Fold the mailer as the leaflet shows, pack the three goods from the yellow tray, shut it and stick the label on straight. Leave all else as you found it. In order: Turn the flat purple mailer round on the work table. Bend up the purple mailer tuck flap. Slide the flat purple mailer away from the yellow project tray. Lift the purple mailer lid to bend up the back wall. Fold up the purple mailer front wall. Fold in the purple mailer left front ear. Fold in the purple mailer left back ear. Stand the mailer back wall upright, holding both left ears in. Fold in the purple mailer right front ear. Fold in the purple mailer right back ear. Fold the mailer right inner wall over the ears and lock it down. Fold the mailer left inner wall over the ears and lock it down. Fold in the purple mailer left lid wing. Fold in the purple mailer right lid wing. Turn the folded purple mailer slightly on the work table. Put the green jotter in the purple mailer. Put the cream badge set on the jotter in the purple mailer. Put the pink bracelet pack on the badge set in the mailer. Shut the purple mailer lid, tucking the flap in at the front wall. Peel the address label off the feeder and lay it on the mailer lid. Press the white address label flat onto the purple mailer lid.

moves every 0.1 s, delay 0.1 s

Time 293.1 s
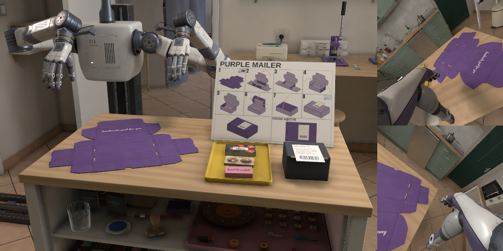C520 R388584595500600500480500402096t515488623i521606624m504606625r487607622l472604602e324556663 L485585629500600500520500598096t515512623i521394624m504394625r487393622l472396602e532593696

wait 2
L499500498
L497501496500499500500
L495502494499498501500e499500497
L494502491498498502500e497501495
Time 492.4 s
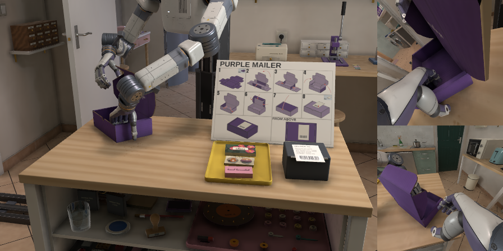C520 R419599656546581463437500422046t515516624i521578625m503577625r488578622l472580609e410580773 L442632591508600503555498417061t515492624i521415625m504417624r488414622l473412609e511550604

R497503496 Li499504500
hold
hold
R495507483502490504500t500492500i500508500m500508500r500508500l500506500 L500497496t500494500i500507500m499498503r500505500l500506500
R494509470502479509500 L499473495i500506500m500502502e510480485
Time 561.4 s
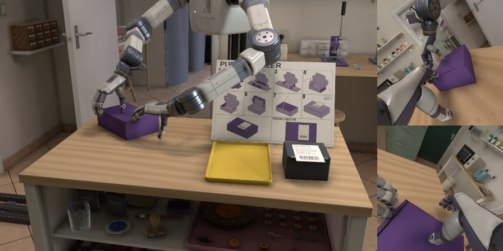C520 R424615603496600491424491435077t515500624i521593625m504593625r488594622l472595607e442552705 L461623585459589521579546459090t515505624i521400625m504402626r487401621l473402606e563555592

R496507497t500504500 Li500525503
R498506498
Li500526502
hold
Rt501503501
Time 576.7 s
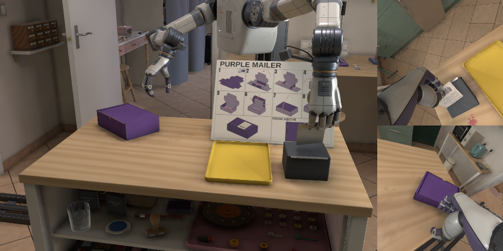C520 R468605636514599497412511453051t515514624i521580625m504580625r488581622l473583609e461565729 L581593506506588548511452587000t516458622i521448625m502450624r487453622l473442609e602512579

Lt502470483m503512492e508508501
L500500501e510510501
Le509510501
Le508510501
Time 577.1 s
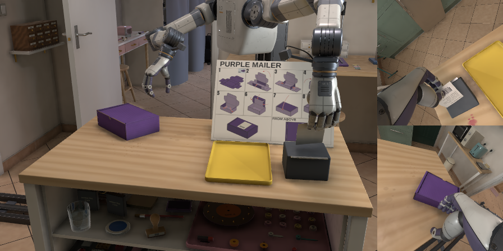C520 R468605636514599497412511453051t515514624i521580625m504580625r488581622l473583609e461565729 L581593506506588547511452587000t516458622i521448625m506449624r487453622l473442609e606515579

Le508512501
Le507511501
Le506512500
Le505509501
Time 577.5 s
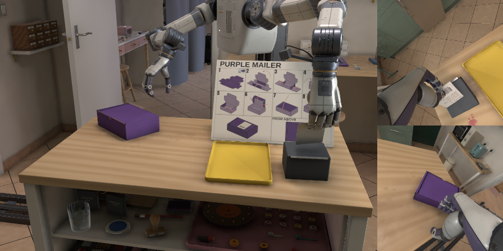C520 R468605636514599497412511453051t515514624i521580625m504580625r488581622l473583609e461565729 L581593506506588548511452587000t516458622i521448625m506449624r487453622l473442609e608519580

Le505510501
hold
Le503509500
L500500500500500500500e504510501
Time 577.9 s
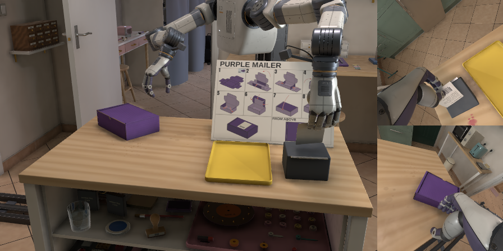C520 R468605636514599497412511453051t515514624i521580625m504580625r488581622l473583609e461565729 L581593506506588547511452587000t516458622i521448625m506449624r487453622l473442609e610523580

Le504510501
hold
Le502508500
hold
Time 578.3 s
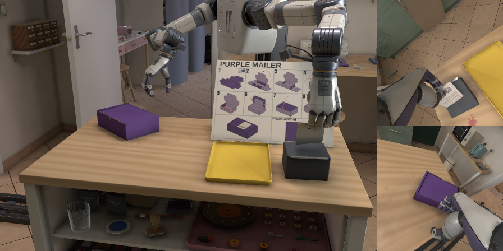C520 R468604636514599497412511453051t515514624i521580625m504580625r488581622l473583609e461565729 L581593506506588547511452587000t516458622i521448625m506449624r487453622l473442609e611526580

Lm499514491e502509500
hold
Re501500500 L500500500e501509500
Le502508500
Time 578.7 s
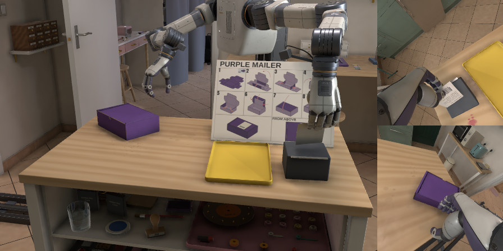C520 R468605636514599497412511453051t515514624i521580625m504580625r488581622l473583609e461565729 L581593506506588547511452587000t516458622i521448625m505450624r487453622l473442609e612530581

Re500499500 Le501509500
hold
Re500500500 Le500508500
hold
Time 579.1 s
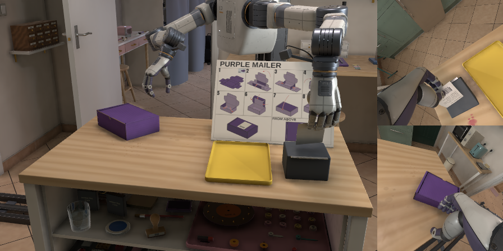C520 R468605636514599497412511453051t515514624i521580625m504580625r488581622l473583609e461565729 L581593506506588547511452587000t516458622i521448625m505450624r487453622l473442609e613533581

hold
Lt502471484
hold
hold
B504498502
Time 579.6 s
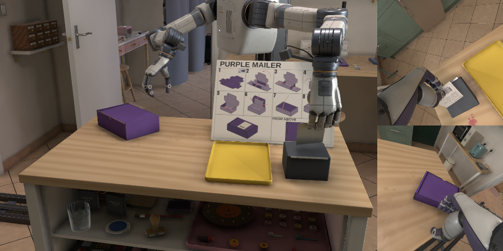C520 R468605636514599497412511453051t515514624i521580625m504580625r488581622l473583609e461565729 L581593506506588547511452587000t516458622i521448625m505450624r487453622l473442609e613534581

B514491509
B527482518
B537476524
L495499501 B539473525
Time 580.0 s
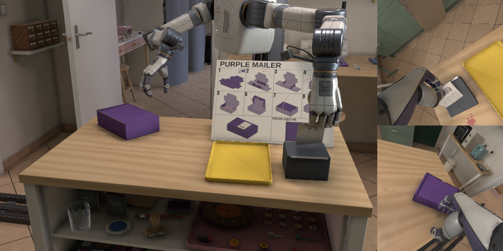C520 R463604634513599497414510450051t515514624i521580625m504580625r488581622l473583609e449565726 L581593508504588548508452587000t516458622i521448625m505450624r487453622l473442609e607534585

B531477520
B519486513
hold
hold
